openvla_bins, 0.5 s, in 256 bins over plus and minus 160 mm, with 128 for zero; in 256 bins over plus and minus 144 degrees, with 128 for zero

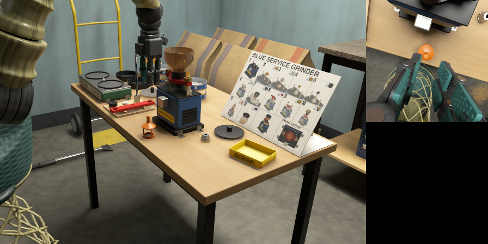R -115 -150 1263, -3 91 41, 57 36 -74, 28. Base. Camera 611, 2 -91 -41

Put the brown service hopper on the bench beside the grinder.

168 34 105 128 128 128 64 128 128 128
